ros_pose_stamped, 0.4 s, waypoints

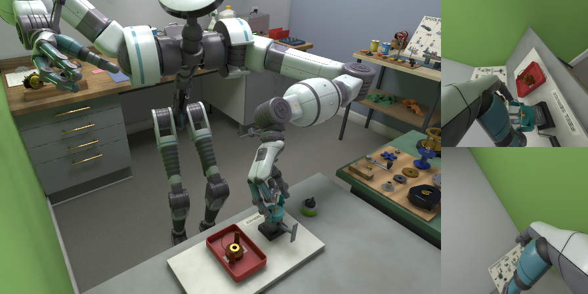R 595 -349 518, 57 73 -38, 82 -54 19, 119, tips 21 -14 152, 30 130 154, 6 130 155. L 727 44 131, 44 26 -86, -51 86 0, 54, tips 20 -6 153, 21 -107 154, 9 -55 81. Base. Camera 1271 -335 735, -78 31 -54, 37 93 0
right_pose: {position: {x: 0.5950, y: -0.3488, z: 0.5178}, orientation: {x: -0.707, y: -0.439, z: -0.521, w: 0.190}}
right_gripper: {position: 0.1190}
right_thumb: {thumb_x: 0.0213, thumb_y: -0.0136, thumb_z: 0.1519}
right_index: {index_x: 0.0299, index_y: 0.1296, index_z: 0.1536}
right_middle: {middle_x: 0.0058, middle_y: 0.1303, middle_z: 0.1545}
left_pose: {position: {x: 0.7268, y: 0.0445, z: 0.1309}, orientation: {x: -0.252, y: 0.930, z: 0.072, w: 0.259}}
left_gripper: {position: 0.0539}
left_thumb: {thumb_x: 0.0204, thumb_y: -0.0065, thumb_z: 0.1530}
left_index: {index_x: 0.0214, index_y: -0.1067, index_z: 0.1543}
left_middle: {middle_x: 0.0088, middle_y: -0.0548, middle_z: 0.0813}
base: {forward: 0.0000, left: 0.0000, turn_left: 0.000}

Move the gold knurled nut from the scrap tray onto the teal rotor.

right_thumb: {thumb_x: 0.0212, thumb_y: -0.0135, thumb_z: 0.1519}
right_middle: {middle_x: 0.0057, middle_y: 0.1302, middle_z: 0.1545}
left_pose: {position: {x: 0.7268, y: 0.0432, z: 0.1493}, orientation: {x: -0.231, y: 0.937, z: 0.063, w: 0.253}}
left_gripper: {position: 0.0459}
left_thumb: {thumb_x: 0.0218, thumb_y: -0.0130, thumb_z: 0.1530}
left_index: {index_x: 0.0214, index_y: -0.1011, index_z: 0.1543}
left_middle: {middle_x: 0.0088, middle_y: -0.0543, middle_z: 0.0931}
base: {forward: 0.0000, left: -0.0001, turn_left: 0.000}
